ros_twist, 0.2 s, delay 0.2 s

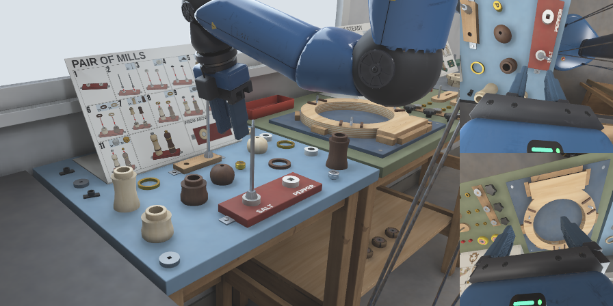R 445 -577 229, 0 0 -100, 0 100 0, 94. L 410 177 168, 0 -25 -97, -100 1 0, 36. Base. Camera -141 687 422, 68 -63 -38, -67 -74 0

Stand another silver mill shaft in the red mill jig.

right_twist: {linear: {x: 0.000, y: 0.000, z: 0.000}, angular: {x: 0.00, y: 0.00, z: 0.00}}
right_gripper: {position: 0.094}
left_twist: {linear: {x: 0.171, y: -0.072, z: 0.002}, angular: {x: 0.00, y: 0.00, z: 0.00}}
left_gripper: {position: 0.036}
cmd_vel: {linear: {x: 0.000, y: 0.000}, angular: {z: 0.00}}
